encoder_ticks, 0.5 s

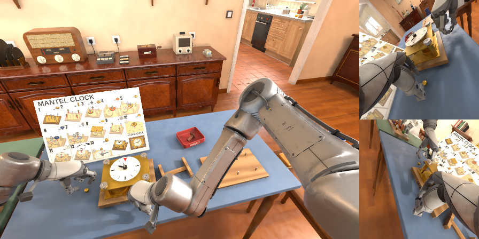R joints 81 37 -121 126 0 -56 109, 460 21 23, 7 6 -100, 74 66 9, 2, tips 18 38 121, 19 63 123, 7 49 68, -12 46 60. L joints 78 65 -119 97 -3 16 75, 597 216 34, 3 -8 -100, -34 93 -9, 14, tips 16 -29 122, 18 -72 124, 7 -47 80, -11 -43 71. Torso joints 726. Base. Camera 139 -23 638, 76 -23 -61, -28 -96 0
2965,2468,668,3485,2047,1409,3284,2,18,38,121,19,63,123,7,49,68,-12,46,60,2935,2787,694,3148,2012,2226,2896,14,16,-29,122,18,-72,124,7,-47,80,-11,-43,71,726,0,0,2048

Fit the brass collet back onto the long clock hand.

3032,2491,679,3551,2103,1387,3286,0,17,42,120,19,58,121,7,49,68,-12,46,60,2889,2765,721,3116,2007,2228,2879,14,16,-29,122,18,-72,124,7,-47,80,-11,-43,71,731,0,0,2048
